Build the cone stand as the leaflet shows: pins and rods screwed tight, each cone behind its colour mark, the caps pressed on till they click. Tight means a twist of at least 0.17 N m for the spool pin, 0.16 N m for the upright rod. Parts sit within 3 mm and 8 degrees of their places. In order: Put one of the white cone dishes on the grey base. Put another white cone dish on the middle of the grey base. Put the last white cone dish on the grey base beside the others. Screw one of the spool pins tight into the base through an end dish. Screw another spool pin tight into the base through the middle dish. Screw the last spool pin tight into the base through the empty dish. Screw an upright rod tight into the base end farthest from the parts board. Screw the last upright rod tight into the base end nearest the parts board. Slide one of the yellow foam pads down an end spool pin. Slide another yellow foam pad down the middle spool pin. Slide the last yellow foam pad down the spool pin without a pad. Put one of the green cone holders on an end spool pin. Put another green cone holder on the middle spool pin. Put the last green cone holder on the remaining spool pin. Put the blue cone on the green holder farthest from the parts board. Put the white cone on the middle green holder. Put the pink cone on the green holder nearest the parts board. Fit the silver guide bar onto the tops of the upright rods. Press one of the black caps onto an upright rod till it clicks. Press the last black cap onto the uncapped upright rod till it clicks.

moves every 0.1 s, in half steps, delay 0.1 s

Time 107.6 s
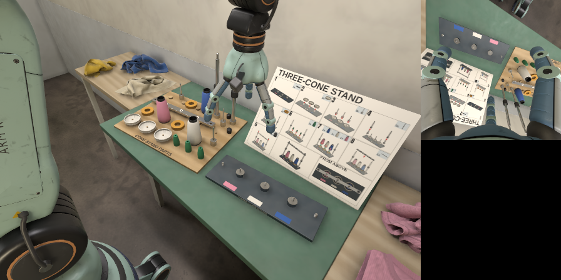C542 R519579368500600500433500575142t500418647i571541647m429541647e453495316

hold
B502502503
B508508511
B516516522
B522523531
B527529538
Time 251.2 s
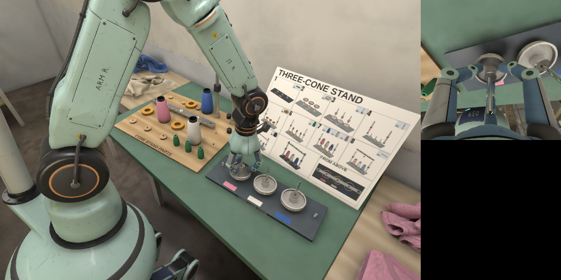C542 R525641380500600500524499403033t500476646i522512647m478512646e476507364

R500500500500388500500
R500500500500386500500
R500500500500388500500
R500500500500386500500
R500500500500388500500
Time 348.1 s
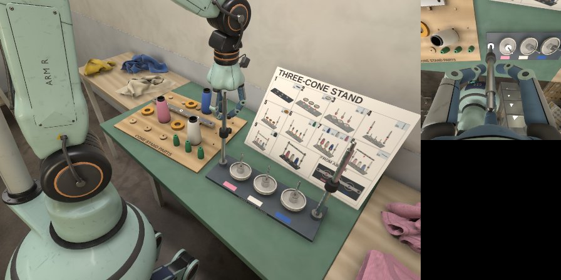C542 R511595391500600500555500416022t500481646i517509647m484510646e444493350

R500500500500388500500
R500500500500388500500
R500500500500388500500
R500500500500388500500
R500500500502390500500
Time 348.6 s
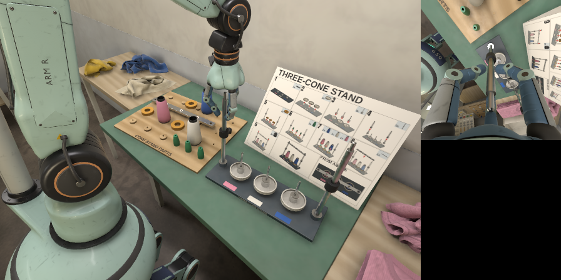C542 R511595391500600500600500496022t500481646i516509647m484510646e444493350

R500500500502388500500
R500500500500390500500
R500500500500388498500
R500500500500388498500
R500500500500386500500
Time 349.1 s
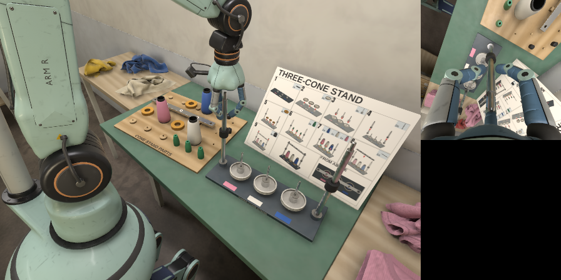C542 R511595391500600501545499589022t500481646i516509647m484510646e443493350

R500500500500390500500
R500500500500388500500
R500500500500388498500
R500500500500388498500
R500500500498388500500
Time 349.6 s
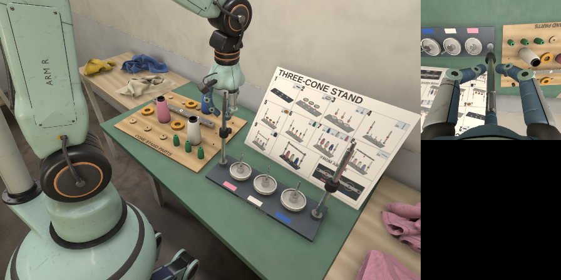C542 R511595391500600500455499589022t500481646i516509647m484510646e444493350

R500500500498388500500
R500500500500390500500
R500500500502418500500
R500500500500462500500
R500500500500490498500
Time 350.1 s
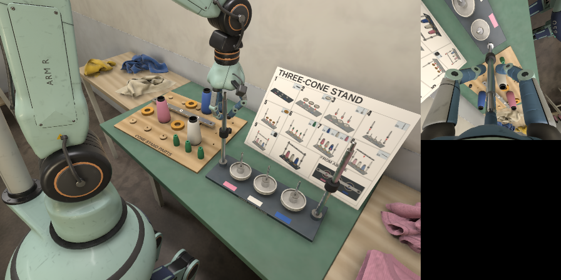C542 R511595390499600500401499514022t500481646i516509647m484510646e444493351

hold
Rt500501500i499500500
R500500500500502500500t500504500i496498500m504498500
R500500500500504500500t500504500
R500500500500504500500t500504500i495497500m504498500
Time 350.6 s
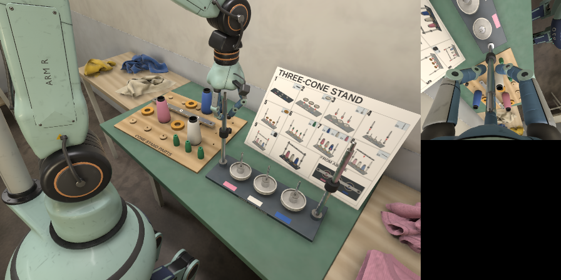C542 R511595390500600500400500509020t500483646i515509647m484509646e444493350

R500500500500504500500t500504500i495497500m504497500
R500500500500506500500t500504500i495497500m504497500
R500500500500506500500t500501500i498499499m501499500
R500502500500532502500t500507496i490494493m509495494
R500502500500574502500t500513493i482490488m517490489
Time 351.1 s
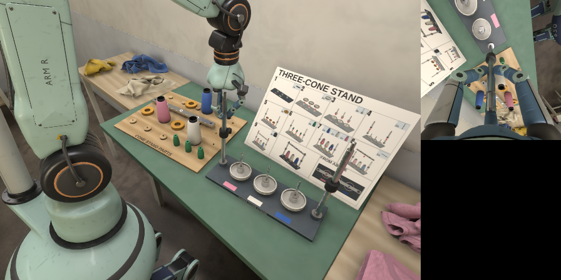C542 R511595390500600500401500517011t500486647i511506648m488507647e444493350

R500500500500602500500t500517490i478488484m521488485
R498500500500610500500i478489485m519487486
R498500500500614500500
R500498500500612500500i478490486m518486487
R500498500500612500500i478491486
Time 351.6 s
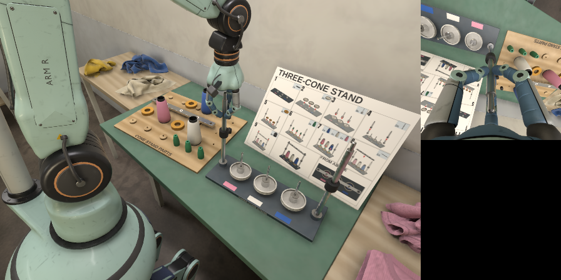C542 R511596390500600500448500585008t500488646i511504646m490508646e444493350

R500500500500610500500
R500500500500612500500
R500498500500612500500
R500498500500612502500m517485487
R500500500500610502500
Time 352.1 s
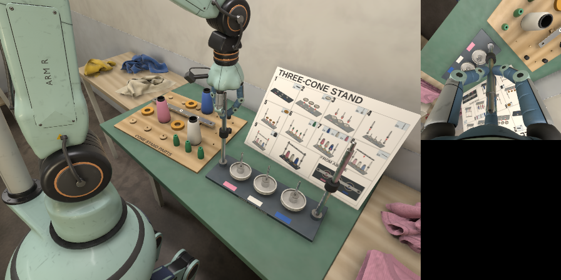C542 R511596391500600500548500588008t500488646i511505646m490508646e444493350

R500500500500610500500
R499498498500610500500
R499498498500612500500
R500500498500610500500
R499500498500612500500i477492486m517484487
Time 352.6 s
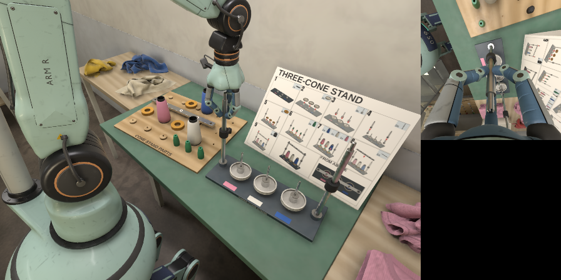C542 R511596391500600500600500503008t500488646i511505646m490507646e444493350

R499498498500612500500
R499498498500612500500
R499500498500612500500
R499500498500610500500
R498498500500610500500
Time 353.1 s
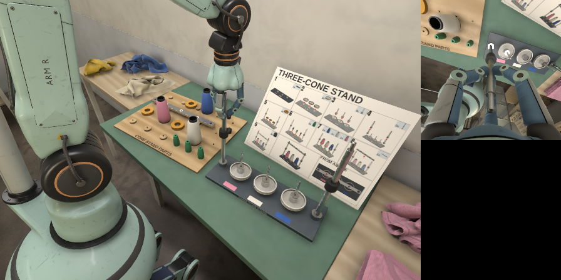C542 R511596391500600500544500410008t500488646i511505646m490507646e444493350

R498498500500612502500
R498500500500610502500
R498500500500612500500
R498498500500610500500
R498498500500584500500i477493486m516484487
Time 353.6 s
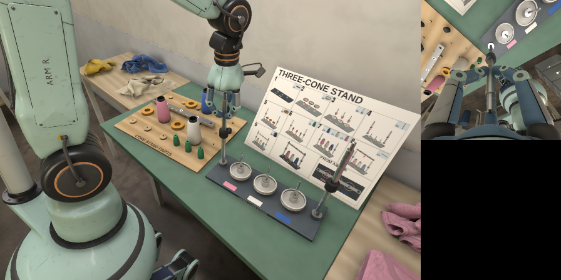C542 R511596390500600500454500411008t500488646i510505646m490507646e444493350

R498500500500538500500
hold
hold
Rt500511494i484494491m513489491
R498498500500496500500t500503499i495498498m504497498
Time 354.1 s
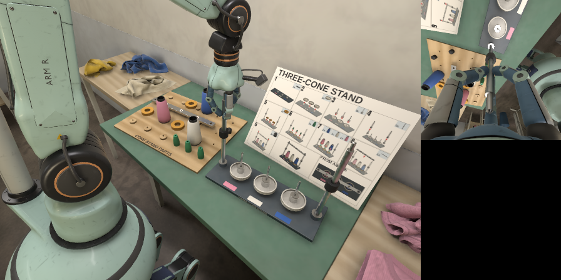C542 R511596390500600500424500434008t500488646i510505646m489506646e444493350

R498498500500494500500t500499500i501501500m499501500
R498500500500488500500t500497500i503502500m497502500
R500500502500450500500t500496499i503503499m496502499
R500500502500410500500m497502500
R500500500500392500500t500499500i502501500
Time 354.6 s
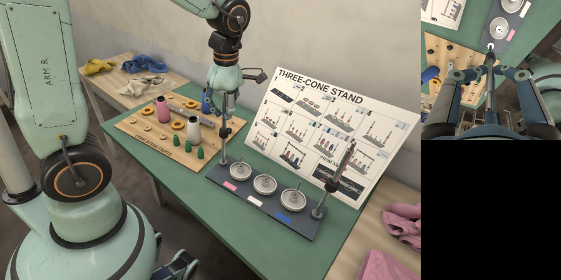C542 R510596390500600500437500422015t500484646i513507646m487508646e444493350

R500500500500390500500i503501500
R500500500500388500500t500499501i502501501
R500500500500388500500m499501500
R500500500500390500500
R500500500500388500500i501501500
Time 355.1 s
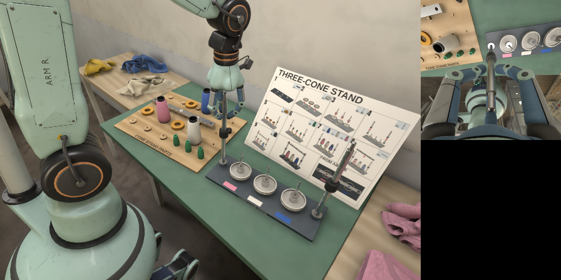C542 R510596390500600500534500406020t500482647i516509646m485509646e444493350

R500500500500388500500
R500500500500388500500
R502500500502388500500
R502500500502390500500
R500500500500388500500
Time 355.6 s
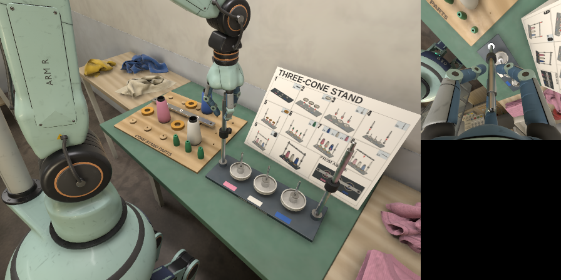C542 R511596391500600500600500492022t500482647i517510647m484510646e444493350

R498500500500388498500
R500500500500390498500
R500500500500388500500
R500500500500388500500
R500500500500390500500
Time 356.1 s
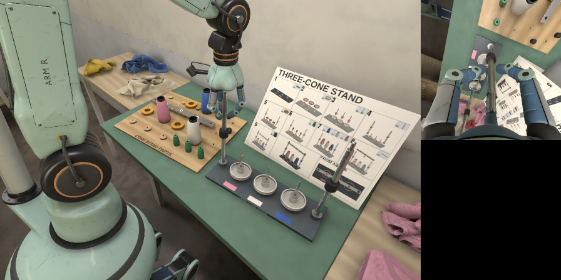C542 R510596391500600500556500583022t500482647i517510647m484510646e444493350

R500500500500388500500
R500500500500388500500
R500500500500390498500
R500500500500388498500
R500500500500390500500
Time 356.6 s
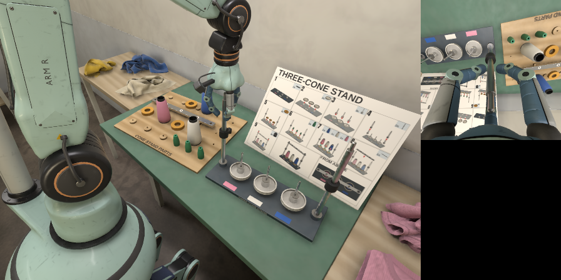C542 R510596391500600500457500590022t500482647i517510647m484510646e443493350

R500500500500388500500
R500500500500388498500
R498500500500396498500
R498500500500436500500
R500500500500476500500
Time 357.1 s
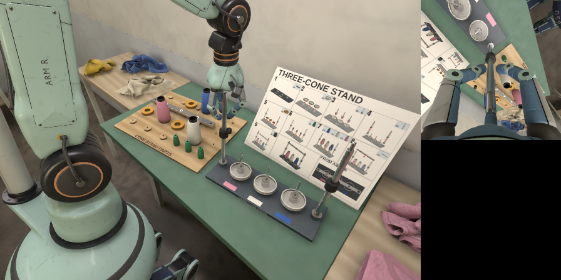C542 R510596390500600500402500521022t500482647i517510647m484510646e443493350

hold
hold
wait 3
R500502500
hold
hold
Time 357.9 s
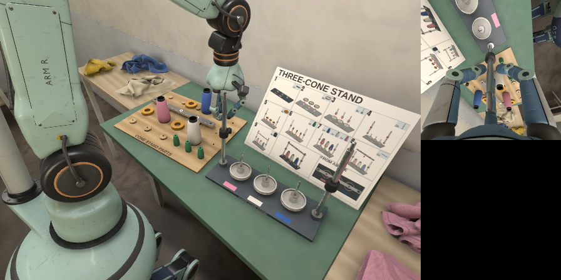C542 R510596390500600500401500511022t500482647i517510647m484510646e444493350

hold
R500500500500502500500t500505500i496498500m503498501
R500500500500504500500
R500500500500504500500t500505500i496498500m504497500
R500500500500504500500t500501500i496497500m505497500
R500500500500506500500i496497500m505497500
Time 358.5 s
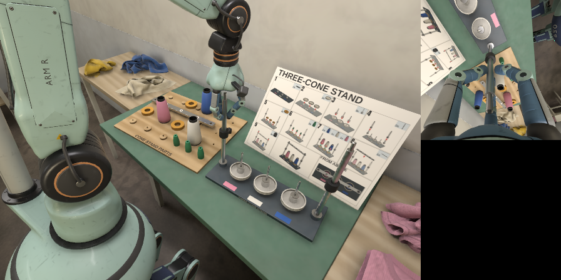C542 R510596390500600500401500513014t500485647i513508647m487507647e444493350

R500500500500512500500i496497500m501499500
R500500500500548500500t500502499i499499499m502498499
R501500502500588500500t500509496i491496495m510494494
R501502502500608502500t500514493i484492490m517489489
R502500500500612502500t500519490i478489485m522485484
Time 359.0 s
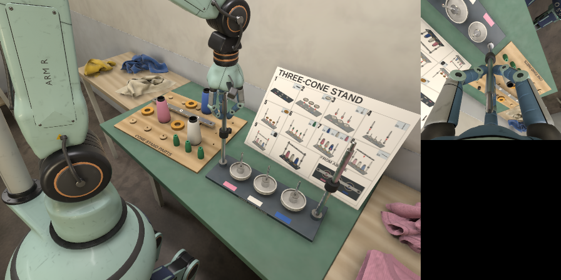C542 R511596391500600500417500556009t500486647i511505647m491508647e444493350

R500500500500612502500i478490485m520485485
R500500500498612500500m519484485
R500498500498610500500t500517491i478491486
R500498500500612500500
R500500498502610500500
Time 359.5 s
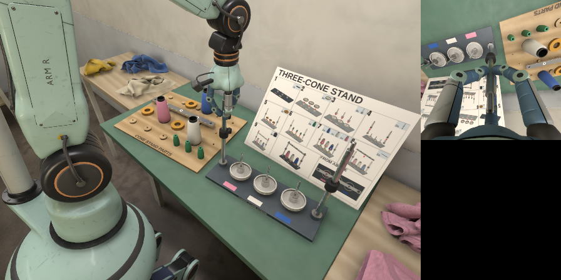C542 R511596391500600500496500600008t500487646i511504646m492508646e444493351

R500500498500610500500
R500498500500612502500i477492486m518483486
R500500500500612502500
R500500500500610500500
R500498500500612500500m518482485
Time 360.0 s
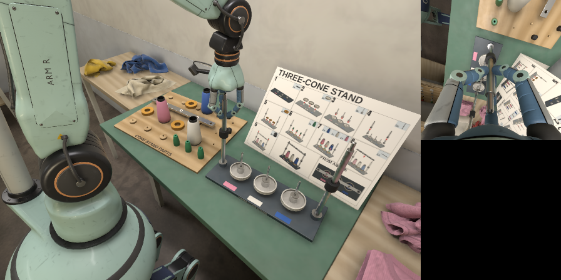C542 R511596391500600500589500545008t500488646i511505646m491508646e444493351

R500500500500612500500
R500500500500610500500
R498500500500610500500
R498500500500612500500i477493486m518482485
R500500500500610500500
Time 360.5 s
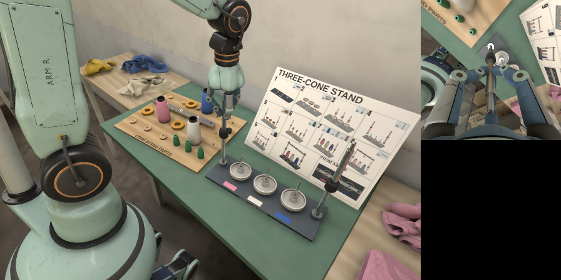C542 R511596391500600500584500446008t500488646i510505646m491507646e444493351

R500500500500612500500
R500498500500612500500
R500500500500610500500m517481485
R500500500500612500500
R498498500500612500500
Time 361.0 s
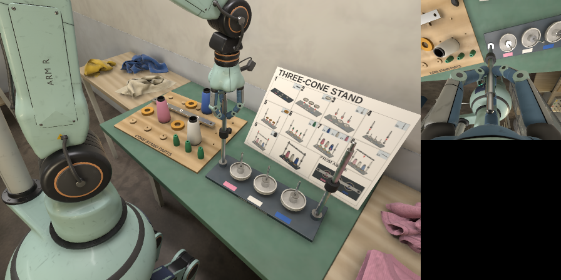C542 R511596390500600500506500400008t500487646i510505646m491507647e444493351

R500500502500610500500
R500500502500604500500
R500498502500564500500
R500500502500524500500
hold
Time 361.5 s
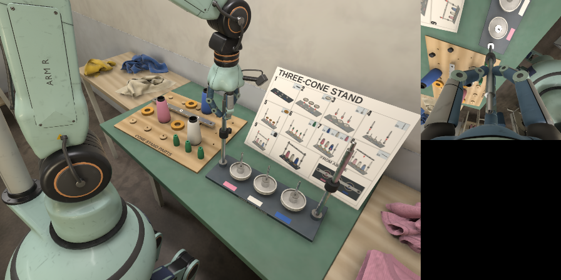C542 R511596390500600500425500433008t500487646i510505646m490507647e444493351

hold
Rt500509496i488496494m510491494
R500498502500496500500t500501500i499500500m501500500
R500500502500494500500t500498500i502501500m498501500
R500500500500486500500t500496499i503502499m496501499
R500500500500450500500t500494499i505503499m494502499
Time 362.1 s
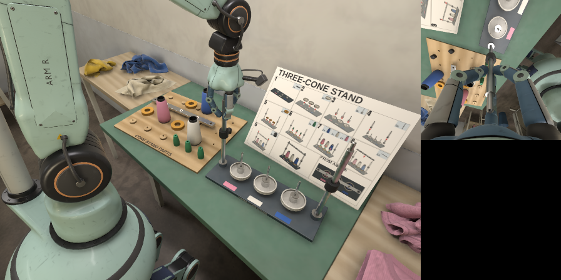C542 R511596391500600500425500433011t500486647i512506647m489508647e444493350

R500500500500410498500i505503500m494502500
R500500500500392498500t500498500i503502500m497501500
R502500500500390500500
R502500500500390500500
R500500500500388500500
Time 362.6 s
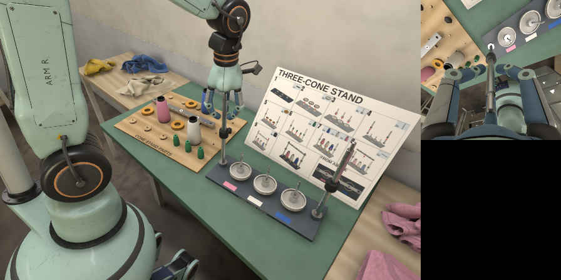C542 R511596391500600500503500400022t500481646i516509646m484510646e444493351

R500500500500390500500
R500500500500388500500
R500500500500388500500
R500500500500388500500
R500500500500388500500i500500501
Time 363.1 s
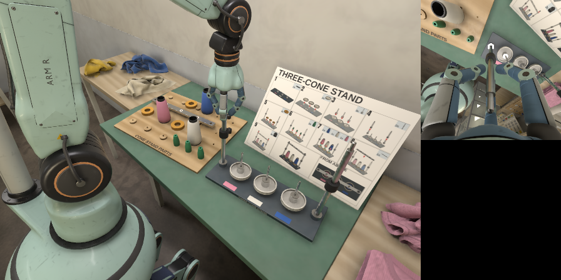C542 R511596391500600500583500444022t500481646i516509646m484510646e444493351

R500500500500388500500
R500500500500388500500
R500500500500390500500
R500500500500388500500
R500500500500388500500
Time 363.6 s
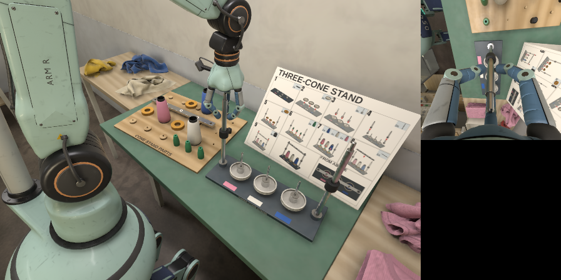C542 R511596391500600500585500553022t500481646i517509647m484510646e444493351

R500500500500390500500
R500500500500390500500
R500500500500390500500
R500500500500388500500
R500500502500390500500
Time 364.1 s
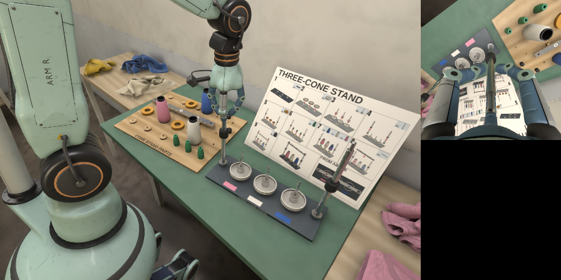C542 R511596391500600500508500600022t500481646i517509647m484510646e444493351

R500500502500388500500
R500500500500388500500
R500500498500390500500
R498500500500388498500
R498500500500396498500
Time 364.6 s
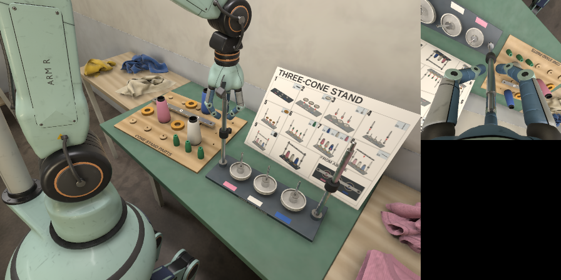C542 R511596391500600500413500548022t500481646i517509647m484510646e444493351

R500500500500434500500
R502500500500476500500
hold
hold
R498500500500502500500t500504500i495497499m504498500
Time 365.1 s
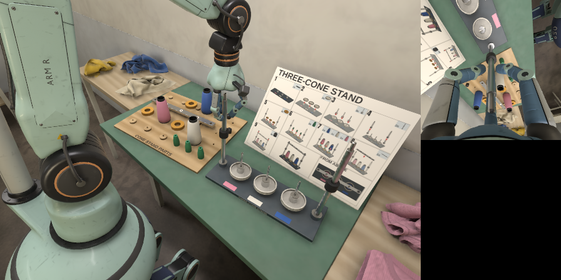C542 R511596391500600500401500511022t500481646i517509647m484510646e444493351

R500500500500504500500
R500500500500506500500t500504500i495498500m504498500
Rt500504500i496498500m504497500
R500500500500504500500t500504500i501501500m504497500
R500500500500512500500t500500501i501501500m504497500
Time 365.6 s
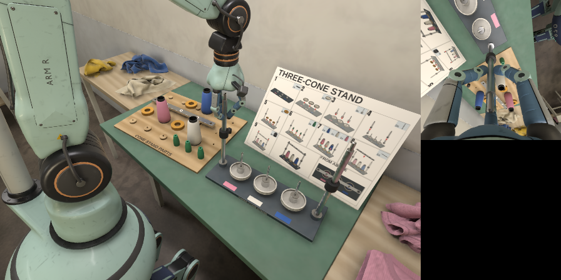C542 R511596391500600500401500514012t500486647i512507647m488507647e444493351

R500502500500550500500t500505497i491495495m507496495
R500502500500588500500t500510494i484491492m513492491
R500500498500606500500i486492493
R500500498500610500500t500511495i485492492m512491492
R500500498501610502500t500513493i483491490m514489490
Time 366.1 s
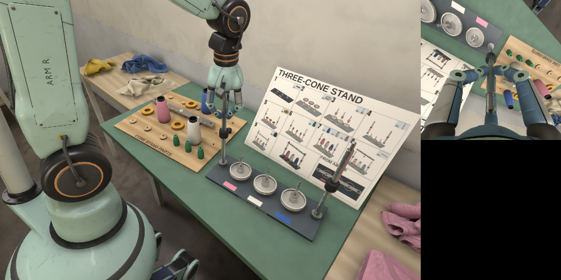C542 R511596391500600500439501579009t500487646i511506646m491507646e444493351

R499500498501610502500t500514492i481490488m516488488
R498500500500612500500t500516491i480489486m518487486
R498498500500610500500
R498498500500610500500i480489487m518487487
R500498500500612502500
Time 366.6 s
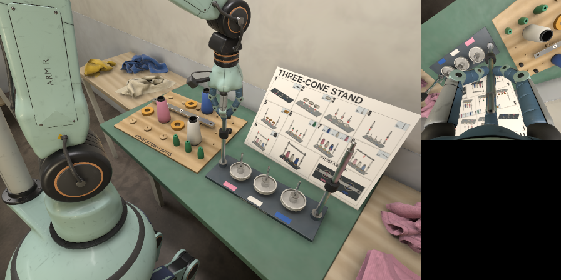C542 R511596391500600500536500593008t500488646i510506646m491506646e444493350

R498498500500612502500
R498498500500612500500
R498500500500610500500
R498498500500610500500
R498498500500610500500m517486487
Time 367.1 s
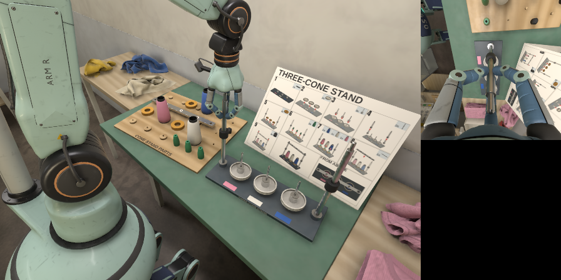C542 R511596390500600500597500525008t500488646i510506646m491506646e444493351

R498500500500610500500
R498498500500612500500
R500498500500612500500
R500500500500610500500
R498498500500610500500
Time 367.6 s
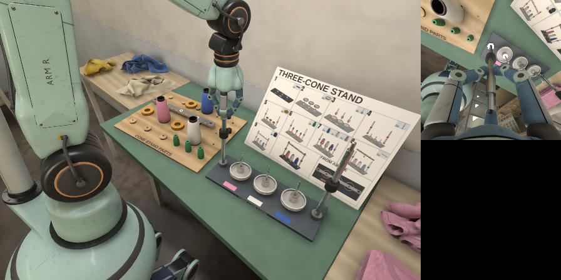C542 R511596390500600500571500430008t500487646i510506646m491506646e444493351

R498498500500612500500
R500500502500610500500
R500498502500610500500
R500498500500612500500
R500500500500610500500m516485487
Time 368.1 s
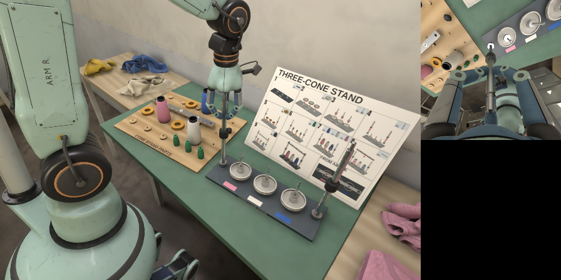C542 R511596390500600500466500406008t500487646i510506646m491506646e444493351

R500500500500604500500
R500498500500564500500
R500498500500524500500
Rt500513493i484490490m514488490
Rt500511494i487492492m511489492
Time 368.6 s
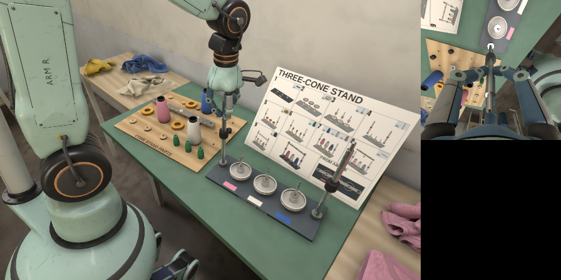C542 R510596390500600500425500434008t500487646i510506646m490505646e444493351

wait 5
R500498500500498500500t500506497i493496496m506494496
Rt500499500i499500500m501500500
R500498500500496500500t500498500i502501500m498501500
R502498500500488500500t500496500i503502500m497502500
R502500500500450500500m497501499
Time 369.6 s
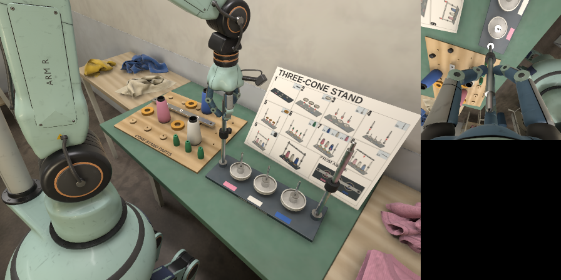C542 R511596390500600500428500430014t500484646i512507646m488507646e444493350

R500500500500412500500t500499500i502501500
R498500500500392500500i502501500m498501500
R500500500500388500500t500499500i502501500m498502501
R500500500500390500500i502501500
R500500500500390500500
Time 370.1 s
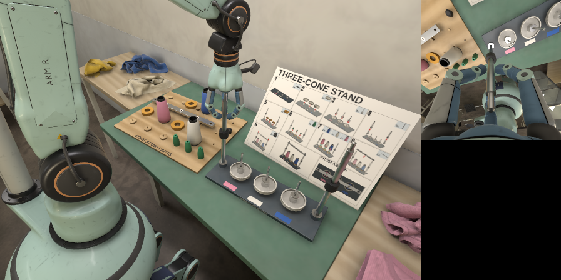C542 R511596391500600500514500401020t500482646i515509646m485508646e444493351

R500500500500388500500m499501500
R500500500500390500500
R500500500500388500500
R500500500502388500500
R502500500502390500500
